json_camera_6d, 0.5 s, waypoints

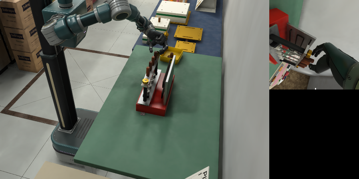R 114 -204 1321, -27 74 -62, 96 14 -25, 34, tips 15 22 124, 24 71 125, 6 72 125, -10 40 59, -22 40 53. Base. Camera 918, 1 -76 -65
{"arm": {"position": [0.114, -0.204, 1.321], "rotation": [0.102, 0.663, 0.742, 0.958, 0.135, -0.253], "gripper": 0.034, "thumb": [0.015, 0.022, 0.124], "index": [0.024, 0.071, 0.125], "middle": [0.006, 0.072, 0.125], "ring": [-0.010, 0.040, 0.059], "little": [-0.022, 0.040, 0.053]}, "base": [0.000, 0.000, 0.000]}

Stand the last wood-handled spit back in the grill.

{"arm": {"position": [0.081, -0.303, 1.339], "rotation": [0.150, 0.433, 0.889, 0.956, 0.166, -0.242], "gripper": 0.060, "thumb": [0.015, 0.009, 0.124], "index": [0.024, 0.084, 0.125], "middle": [0.006, 0.084, 0.125], "ring": [-0.010, 0.040, 0.064], "little": [-0.022, 0.040, 0.058]}, "base": [0.000, 0.000, 0.000]}
